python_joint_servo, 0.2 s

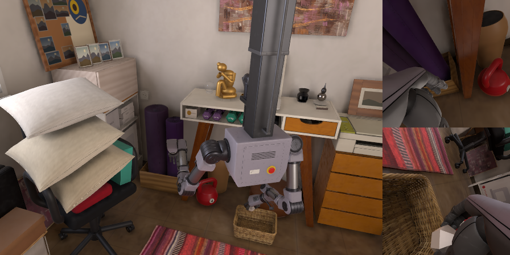R joints -25 0 100 44 -52 -111, 293 -178 183, 45 -7 -89, 16 99 0, 37, tips 15 20 124, 23 71 125, 5 72 125, -12 42 56, -28 40 51. L joints 17 17 108 27 -97 2, 511 315 470, -19 -10 -98, -97 16 18, 96, tips 15 12 123, 26 -105 124, 5 -106 125, -16 -106 122, -40 -102 103. Torso joints 17. Base. Camera -1109 583 1534, 89 -20 -42, -21 -98 1
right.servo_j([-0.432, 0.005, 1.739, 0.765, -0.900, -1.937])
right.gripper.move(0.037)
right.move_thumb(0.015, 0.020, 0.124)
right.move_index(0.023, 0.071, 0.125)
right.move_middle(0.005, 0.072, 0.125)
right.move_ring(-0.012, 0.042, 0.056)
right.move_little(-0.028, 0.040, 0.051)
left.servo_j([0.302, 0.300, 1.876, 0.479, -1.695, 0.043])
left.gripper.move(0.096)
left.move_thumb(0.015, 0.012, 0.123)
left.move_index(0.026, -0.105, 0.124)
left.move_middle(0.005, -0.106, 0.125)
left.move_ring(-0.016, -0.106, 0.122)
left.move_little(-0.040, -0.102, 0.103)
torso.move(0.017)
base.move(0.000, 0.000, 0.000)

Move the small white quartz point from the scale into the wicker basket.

right.servo_j([-0.433, 0.006, 1.746, 0.762, -0.903, -1.933])
right.gripper.move(0.022)
right.move_thumb(0.016, 0.036, 0.120)
right.move_index(0.022, 0.064, 0.123)
right.move_middle(0.005, 0.063, 0.122)
right.move_ring(-0.012, 0.042, 0.057)
right.move_little(-0.027, 0.039, 0.052)
left.servo_j([0.308, 0.299, 1.874, 0.479, -1.699, 0.043])
torso.move(0.010)
